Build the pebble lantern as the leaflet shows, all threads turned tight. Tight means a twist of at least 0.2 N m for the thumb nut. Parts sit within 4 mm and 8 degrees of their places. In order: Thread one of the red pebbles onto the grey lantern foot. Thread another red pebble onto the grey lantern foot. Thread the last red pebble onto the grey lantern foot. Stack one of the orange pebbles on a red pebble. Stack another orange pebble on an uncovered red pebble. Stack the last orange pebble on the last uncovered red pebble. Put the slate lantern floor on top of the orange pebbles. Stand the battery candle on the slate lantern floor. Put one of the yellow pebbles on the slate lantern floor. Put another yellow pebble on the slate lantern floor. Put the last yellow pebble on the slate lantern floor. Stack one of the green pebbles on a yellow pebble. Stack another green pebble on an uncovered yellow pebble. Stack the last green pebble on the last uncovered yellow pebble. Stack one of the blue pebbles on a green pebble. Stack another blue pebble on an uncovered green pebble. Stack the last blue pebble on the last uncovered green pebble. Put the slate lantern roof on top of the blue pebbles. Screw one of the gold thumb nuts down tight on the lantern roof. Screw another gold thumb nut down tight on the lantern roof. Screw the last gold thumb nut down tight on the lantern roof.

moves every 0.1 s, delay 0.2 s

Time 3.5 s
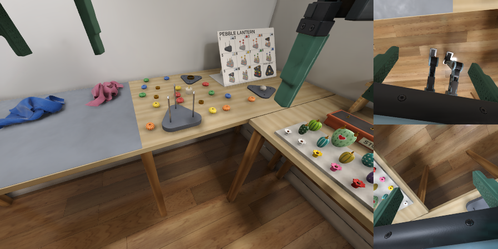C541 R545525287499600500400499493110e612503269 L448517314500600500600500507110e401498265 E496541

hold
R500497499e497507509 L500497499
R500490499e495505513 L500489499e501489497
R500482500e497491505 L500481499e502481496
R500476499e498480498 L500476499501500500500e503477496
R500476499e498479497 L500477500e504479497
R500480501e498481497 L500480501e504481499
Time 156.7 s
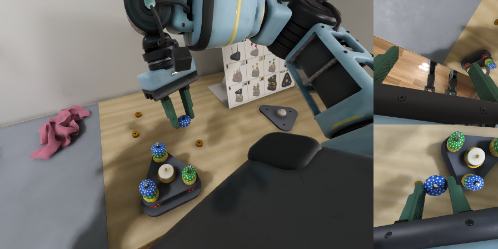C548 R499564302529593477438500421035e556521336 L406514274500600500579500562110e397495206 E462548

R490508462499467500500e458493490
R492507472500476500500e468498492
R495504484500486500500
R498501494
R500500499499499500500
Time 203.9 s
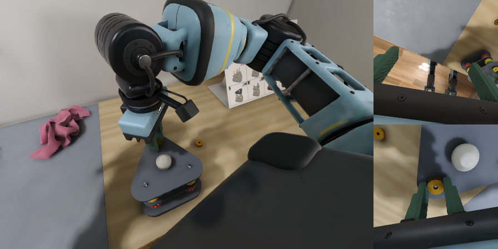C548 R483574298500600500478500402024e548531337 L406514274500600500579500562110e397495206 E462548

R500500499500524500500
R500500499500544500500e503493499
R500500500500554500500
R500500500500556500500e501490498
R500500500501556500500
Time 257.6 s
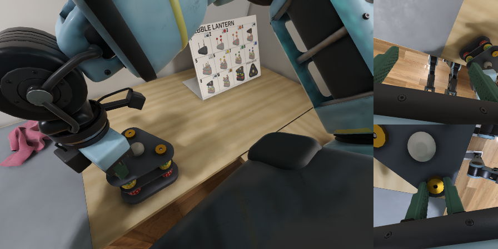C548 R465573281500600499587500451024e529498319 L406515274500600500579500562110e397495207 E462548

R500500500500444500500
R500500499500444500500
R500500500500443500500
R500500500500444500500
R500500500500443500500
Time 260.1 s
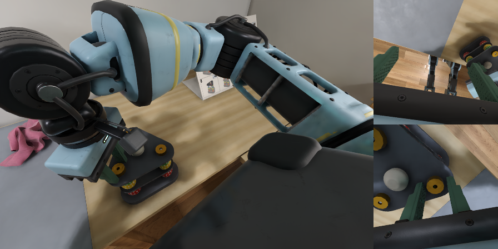C548 R465573281500600499502499400034e524530329 L406514274500600500579500562110e397495206 E462548

hold
hold
R500500500500525500466
R500500500500549500500
R500500500500557499500e502490500
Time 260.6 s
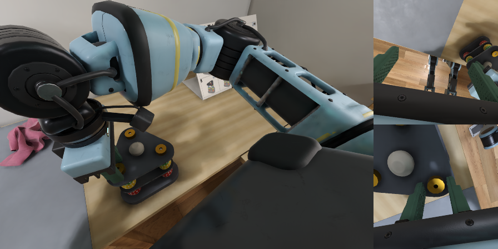C548 R465573281500600499535499406034e523532329 L406514274500600500579500562110e397495206 E462548

R500500500500556499500
R500500499500556500500
R500500499500557500500e502491499
R500500499500557500500
R499500499500557500500
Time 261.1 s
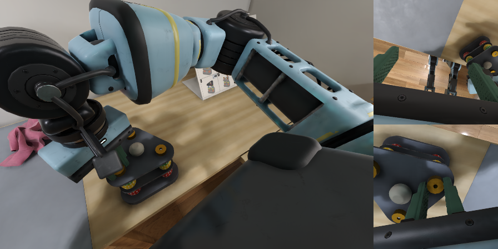C548 R465573281500600499431499428024e525526329 L406515274500600500579500562110e397495206 E462548

R499500499500556500500e502488498
R499500498500556500500
R498500498500557500500
R498500498500557500500e500487496
R498500499500557500500
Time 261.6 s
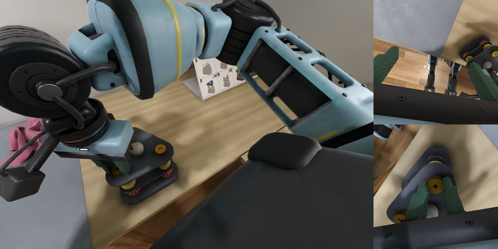C548 R465573282500600499404500527024e526521328 L406514274500600500579500561110e397495206 E462548

R498500499500557500500
R497500499500557500500e501487496
R497500499500557500500
R497501500500557501500
R497501500501557501500e502485495
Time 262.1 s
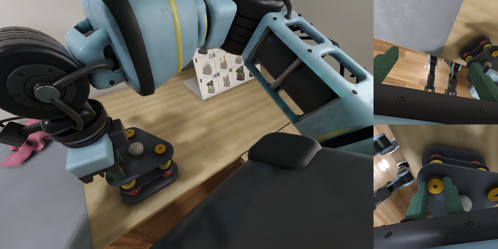C548 R465573281501600499479501598024e527514326 L406514274500600500579500561110e397495206 E462548

R497501501501557501500
R497500501501557501500
R497500502501557501500e502483492
R497500502501557500500
R497500502501557500500
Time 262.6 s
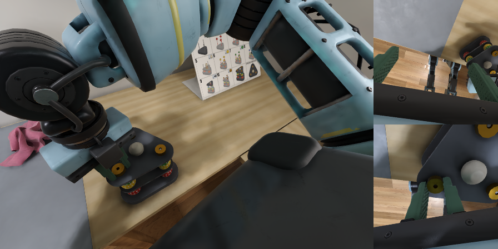C548 R465574281500600499577500564024e528506323 L406515274500600500579500562110e397495206 E462548

R498500502501558500500e501482490
R498500503501557500500
R498500503501552500500
R499500503501533500500
hold
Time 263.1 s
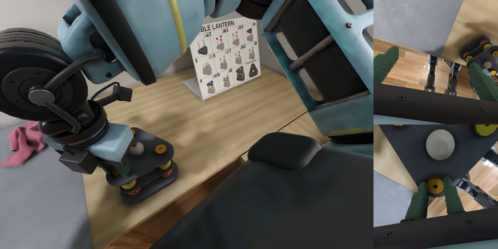C548 R465574281500600498593499463024e529498319 L406515274500600500579500561110e397495207 E462548

hold
R499500502501500500500
hold
hold
R499500502501475500510
R499500502501451500500e497524514
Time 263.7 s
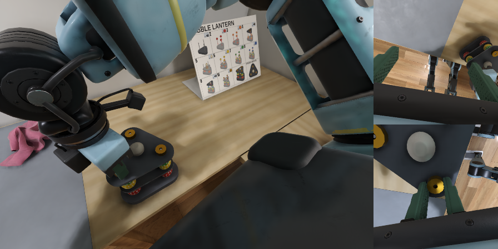C548 R465574281500600499584499445024e529497318 L406515274500600500579500562110e397495207 E462548

R499501502500443500500
R500501501500442500500
R500500499500443500500
R500500499500443500500
R500500500500444500500
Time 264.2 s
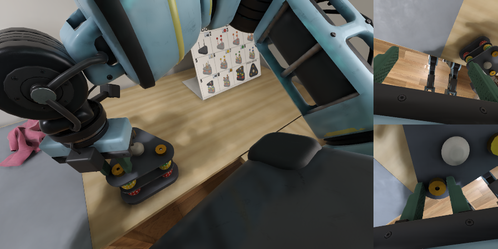C548 R464574281500600499594500533034e527508324 L406515274500600500579500562110e397495206 E462548

R500500500500443500500e499512505
R500500500500443500500
R500500500500444500500
R500500500500443500500e499512504
R500500500499443500500
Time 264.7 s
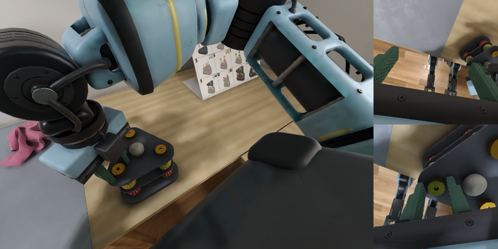C548 R464574281500600500516500599034e526516327 L406515274500600500579500561110e397495206 E462548

R500500500499446500500
R500500500500447500500e499504501
R500500500500446500500
R500500499500445500500e499505501
R500501500500443500500
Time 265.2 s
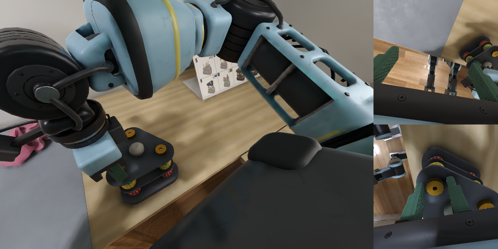C548 R464574281500600499422500562034e525521328 L406515274500600500579500561110e397495206 E462548

R500500500500443500500
R500500500499443500500
R500500500499443500500e500508502
R500500500500444500500
R500500500500444500500
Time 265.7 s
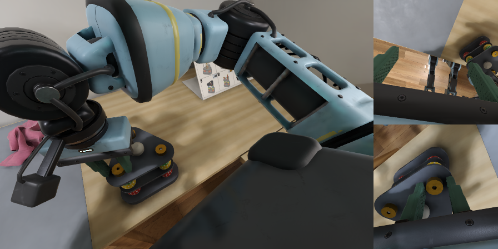C548 R465573281500600499408500460034e525526329 L406514274500600500579500562110e397495206 E462548

R500501500500442500500
R500500500500443500500e498506500
R500500499500444500500
R500500499500445500500
R500500500500462500500
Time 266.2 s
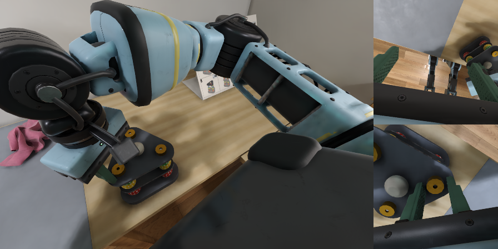C548 R464573281500600499492499400034e523531329 L406514274500600500579500561110e397495206 E462548

R500500501500485500500
R500500500
hold
R500500500500502500466
R500500500500519500500
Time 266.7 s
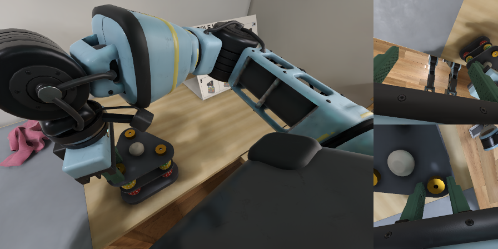C548 R465574281500600499537499407034e523533329 L406515274500600500579500562110e397495206 E462548

R500500500500542500500e502492500
R500500500500554500500
R500500500500557500500
R500500500500557500500
R500500499501557500500e502489499
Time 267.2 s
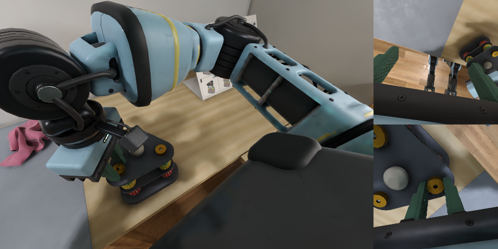C548 R465574281500600499474499403025e524530329 L406515274500600500579500562110e397495206 E462548

R500500499501557500500
R499500499500557500500e501489498
R499500499500556500500
R499500499500557500500
R499500499499557500500e501488497
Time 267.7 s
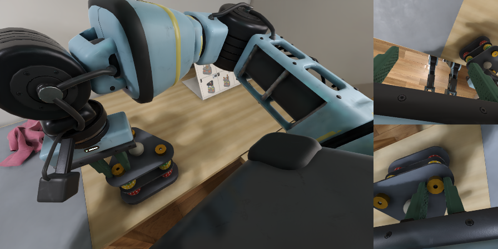C548 R465573281500600500402500479025e525524329 L406514274500600500579500562110e397495206 E462548

R498500499500557500500
R498500499500557500500
R498500499500557500500e501489497
R498500499500557501500
R497500499500557501500e502486496
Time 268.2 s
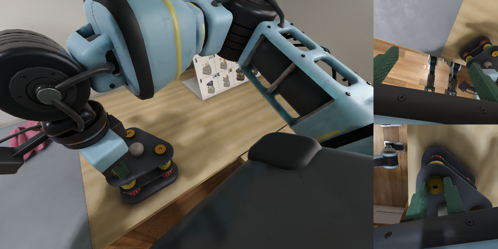C548 R465574281501600500428501569025e526520328 L406515274500600500579500561110e397495206 E462548

R497500500500557501500
R497500500500557501500
R497500501500557501500e501486494
R497500501501557500500
R497500501501557500500
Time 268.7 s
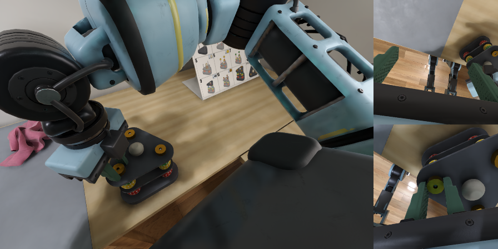C548 R465574281500600499537501593025e527511325 L406514274500600500579500562110e397495206 E462548

R497500502501557500500e501483492
R498500502501557500500
R498500502501558500500
R498500502501557500500
R498500502501555500500e500481488
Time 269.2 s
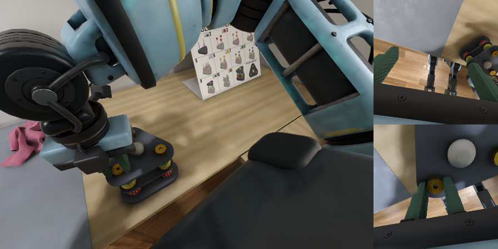C548 R465574281500600498600500510025e528503322 L406514274500600500579500561110e397495207 E462548

R499500502501538500500
hold
R499500502501503500500
hold
hold
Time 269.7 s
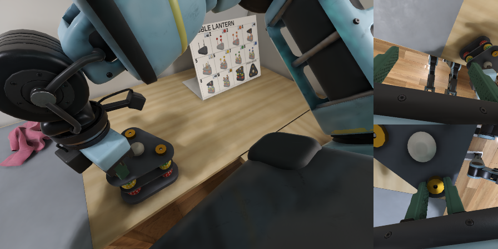C548 R465574281500600499584500446025e529497318 L406515274500600500579500562110e397495206 E462548

R499500502501475500510
R499500502501451500509
R500501501500443500500
R500501500500443500500
R500500500500443500500e498513506
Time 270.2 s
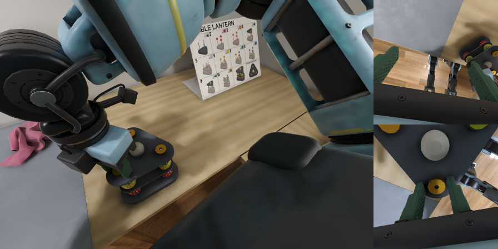C548 R464574281500600499600500490034e528503322 L406515274500600500579500562110e397495206 E462548

R500500500500443500500
R500500500500443500500
R500500500500443500500
R500500500500443500500
R500500500500443500500e498512504
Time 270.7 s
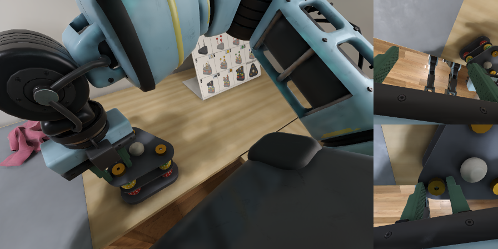C548 R465574281500600499555501584034e527511325 L406515274500600500579500562110e397495206 E462548

R500500500500443500500
R500500500500443500500
R500501500500443500500
R500500500500443500500e499510503
R500500499499443500500
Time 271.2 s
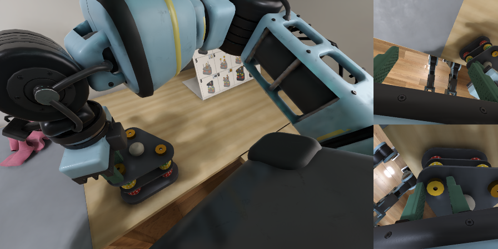C548 R464574281500600499451501587034e526519328 L406515274500600500579500561110e397495206 E462548

R500500499499443500500
R500501500500444500500e499509502
R500500500500444500500
R500500500500443500500
R500500500500442500500
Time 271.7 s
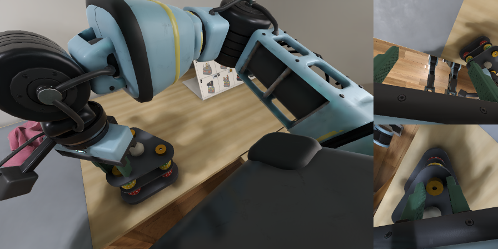C548 R464574281500600499400500508034e525524329 L406515274500600500579500562110e397495206 E462548

R500500500500443500500e498509501
R500500500500443500500
R500500500500443500500
R500500500500442500500e498507500
R500500500500442500500
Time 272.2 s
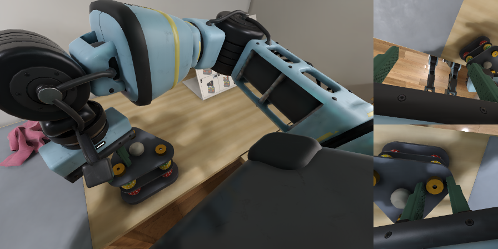C548 R465574281500600499446500416034e524529329 L406514274500600500579500561110e397495206 E462548

R500500499500447500500
R500501500500467500500
hold
R500500500
hold
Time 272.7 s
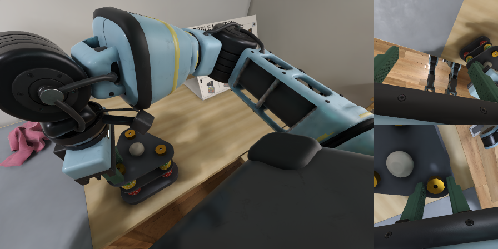C548 R464574281500600499538500407034e523534329 L406515274500600500579500562110e397495206 E462548

R500500500500504500466
R500500500500524500500e500494499
R500500500500546500500
R500500500500555500500
R500500500500557500500e502490500
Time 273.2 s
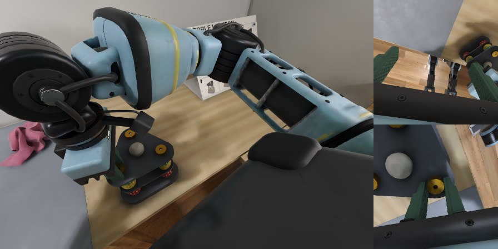C548 R464574281500600499513499401025e523532329 L406515274500600500579500562110e397495206 E462548

R500500500500557500500
R500500499500557500500
R500500499500557500500e501489498
R499500499500556500500
R499500499500558500500
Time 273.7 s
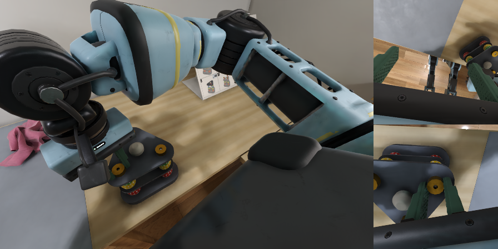C548 R465574281500600499425499434024e524528329 L406514274500600500579500562110e397495206 E462548

R499500499500557500500
R499500499500557500500e501487497
R498500499500556500500
R498500499500557500500
R498500499500557500500e502487497
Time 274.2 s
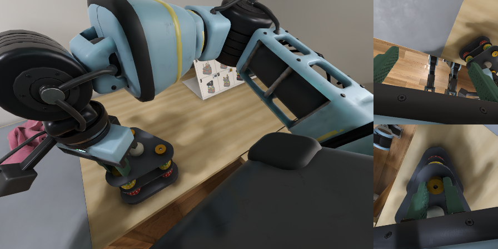C548 R465574281500600499406500535024e526522328 L406514274500600500579500561110e397495206 E462548

R498500499500558500500
R497500499500558500500
R497500500500557500500
R497500500500557501500e502485495
R497500501501557501500
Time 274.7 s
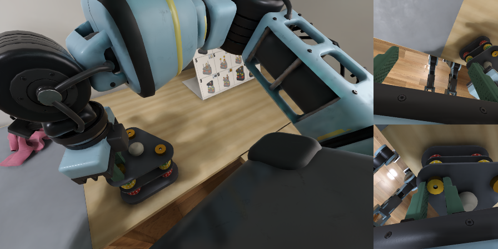C548 R465574281501600499499501600024e526515326 L406514274500600500579500562110e397495206 E462548

R497500501501557501500
R497500501501557501500
R497500502501557500500e501483492
R498500502501558500500
R498500502501557500500
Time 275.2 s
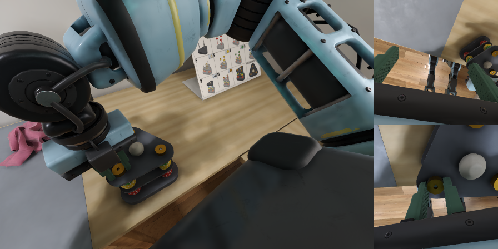C548 R465574281500600499588500548024e528506323 L406514274500600500579500561110e397495206 E462548

R498500502501557500500
R499500502501554500500e500481488
R499500502501533500500
R499500502501511500500
hold
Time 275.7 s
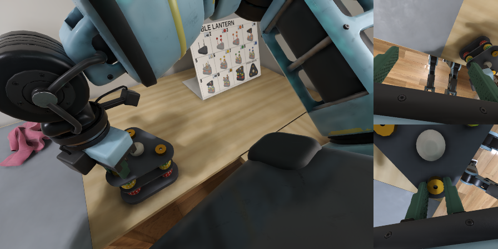C548 R465574281500600499587500450024e528498319 L406514274500600500579500561110e397495206 E462548

hold
R499500502501500500510
hold
hold
hold
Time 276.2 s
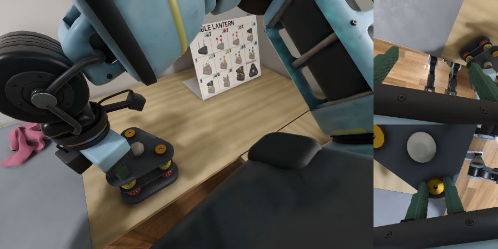C548 R464574281500600499584500446034e528498319 L406515274500600500579500561110e397495206 E462548

R500500500500495500500
R500500500500475500500
R500500500500454500500
R500500500500445500500
R500500500500444500500
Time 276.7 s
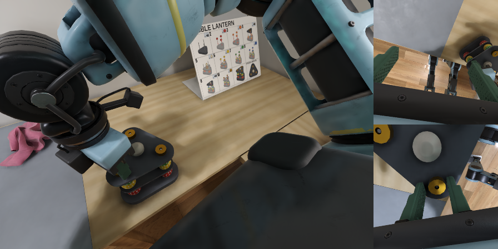C548 R464574281500600499592500461034e528500320 L406515274500600500579500562110e397495206 E462548

R500500500500444500500
R500500500500444500500e498514506
R500500500500443500500
R500500500500443500500
R500501500500444500500e498512504
